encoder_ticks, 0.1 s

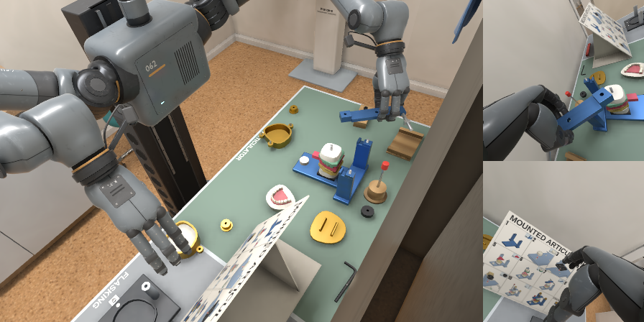R joints 44 131 -39 114 -67 53 -159, 469 -379 309, -1 0 -100, 98 -17 -1, 96, tips 17 -13 122, 29 106 123, 6 107 125, -18 107 121. L joints 97 77 -97 98 121 -41 -22, 640 210 190, 3 -2 -100, -62 78 -4, 27, tips 16 -25 123, 25 -68 124, 6 -69 124, -13 -42 57. Torso joints 662. Base. Camera 789 -471 766, -47 47 -75, 80 59 -14
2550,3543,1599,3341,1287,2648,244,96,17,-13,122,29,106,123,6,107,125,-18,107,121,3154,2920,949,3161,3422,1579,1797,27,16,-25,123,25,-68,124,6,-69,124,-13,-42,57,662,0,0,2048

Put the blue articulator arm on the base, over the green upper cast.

2551,3544,1598,3342,1288,2648,243,96,17,-13,122,29,106,124,6,107,125,-18,107,121,3138,2891,999,3156,3502,1516,1656,12,19,-42,118,25,-59,121,6,-60,121,-13,-43,57,661,0,0,2048
